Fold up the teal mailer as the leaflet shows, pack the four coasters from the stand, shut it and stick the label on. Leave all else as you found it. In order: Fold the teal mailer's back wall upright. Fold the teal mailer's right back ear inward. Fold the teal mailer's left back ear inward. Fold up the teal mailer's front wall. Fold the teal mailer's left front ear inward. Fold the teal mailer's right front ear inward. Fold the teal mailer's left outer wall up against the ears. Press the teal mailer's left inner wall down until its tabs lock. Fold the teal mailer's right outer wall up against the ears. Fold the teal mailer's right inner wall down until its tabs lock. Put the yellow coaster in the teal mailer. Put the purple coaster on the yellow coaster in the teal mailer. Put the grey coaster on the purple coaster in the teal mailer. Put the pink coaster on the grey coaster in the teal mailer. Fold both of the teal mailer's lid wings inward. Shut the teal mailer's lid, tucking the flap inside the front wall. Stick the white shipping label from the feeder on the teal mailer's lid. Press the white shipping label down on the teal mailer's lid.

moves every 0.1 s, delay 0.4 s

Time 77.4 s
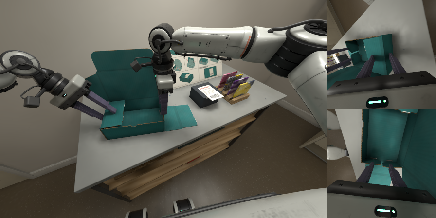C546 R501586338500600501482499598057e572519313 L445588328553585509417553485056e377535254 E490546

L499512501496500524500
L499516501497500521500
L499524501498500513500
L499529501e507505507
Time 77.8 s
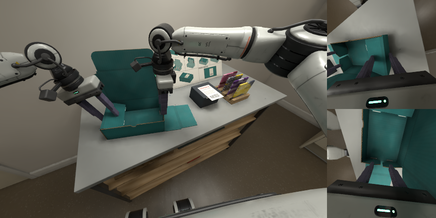C546 R501586338500600501482499598057e572519313 L445591328525597504405525483050e383530263 E490546

L498521501e501506502
L498508501500500500475e500501500
L495501500e497498497
L492498499500500500469e495499495
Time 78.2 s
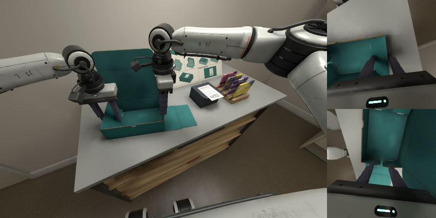C546 R501586338499600501482499598057e572519313 L445598328500600500402500482051e393527273 E490546

R500509501 L490496499e494498494
L491494499499500500460e495498495
L494496500499500500476e497498497
L499500501500500500500e500500500
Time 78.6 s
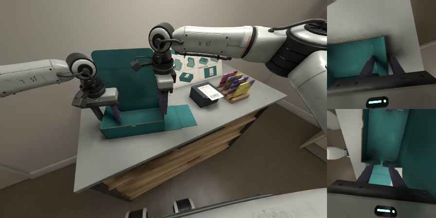C546 R501586338500600501482499598057e572519313 L443601327500600500402500482051e392527273 E490546

L503504502
L503509502
L503513501500500498496
L504513501500500498504
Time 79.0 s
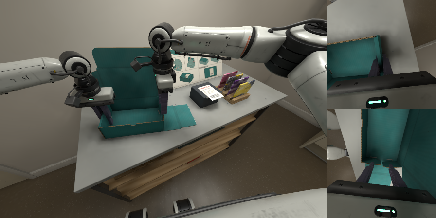C546 R501586338500600501482499598057e572519313 L440600326499600499402499482011e391527271 E490546

L503511501
hold
hold
hold
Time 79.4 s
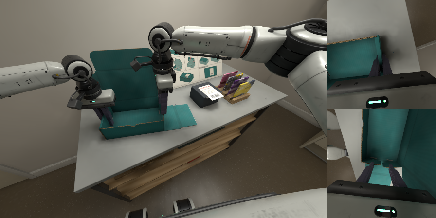C546 R501586338499600501482499598057e572519313 L440603327500600500402500482009e391528271 E490546

hold
hold
L503506501
L503502501500500499513
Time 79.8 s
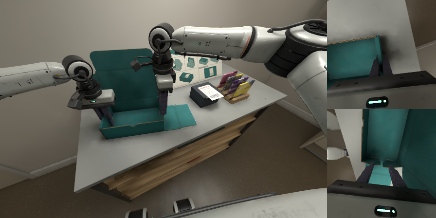C546 R501586338499600501482499598057e572519314 L440603327500600500402500482009e391528272 E490546

hold
L504501501
hold
hold
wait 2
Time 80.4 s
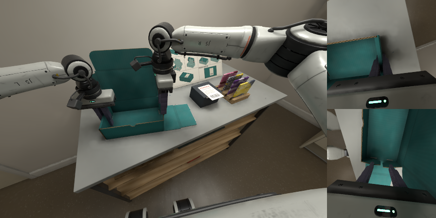C546 R501586338499600501482499598057e572519313 L440603327500600500402500482009e391528271 E490546

L499497501
R502510500498500499500 L498493501
L497491501
R501510500497500499500 L498492502
L499495502
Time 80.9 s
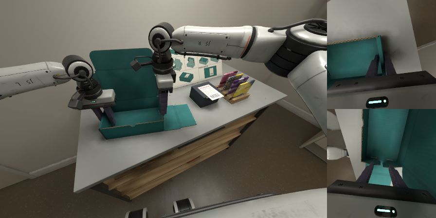C546 R501586338499600501482499598057e572519313 L441603327500600500402500482022e391528271 E490546

L499499501500500500497
hold
hold
L500501501
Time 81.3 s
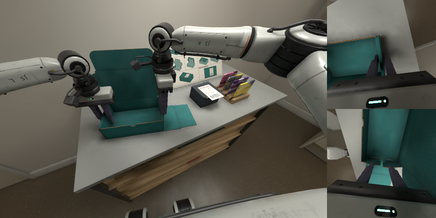C546 R501586338500600499482501598057e572520313 L440599327501600500402501482022e390527271 E490546

L499501501500500501481
hold
hold
hold
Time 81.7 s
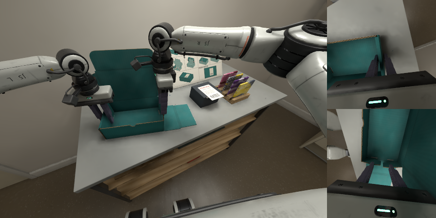C546 R501586338500600499482501598057e572520313 L440599327501600500402501482020e390527270 E490546

L501501501
L501505501
L501509501
L501512501
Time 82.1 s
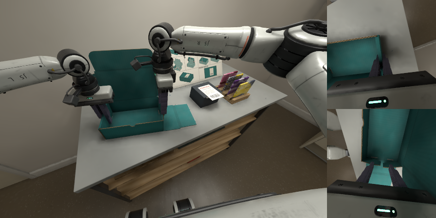C546 R501586338500600499482501598057e572520313 L439599327499600500402499482009e390527271 E490546

L501517501
L501521501
L501525501
L501526501
